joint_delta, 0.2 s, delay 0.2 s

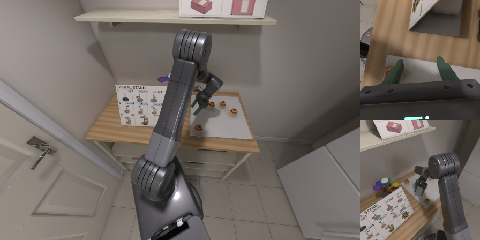R joints 50 51 71 25 77 45, 408 -365 977, 13 49 -86, 97 -26 0, 69. Torso joints 541. Base. Head -24 50. Camera -98 -34 1578, 59 -26 -77, -41 -91 0

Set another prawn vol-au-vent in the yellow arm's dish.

R568496591480444412500 B500500500 E500500
